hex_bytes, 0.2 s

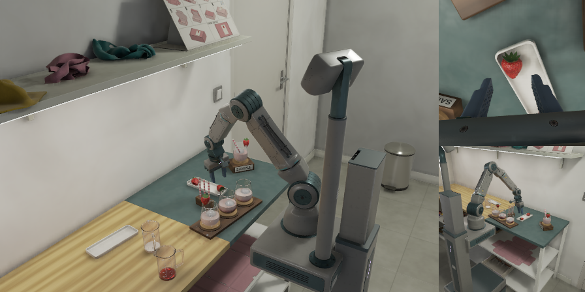R -22 928 1672, 7 97 25, -83 20 -52, 52. Base. Camera 1015, -1 42 91, 100 2 0

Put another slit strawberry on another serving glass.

80080080080080080087D800800800
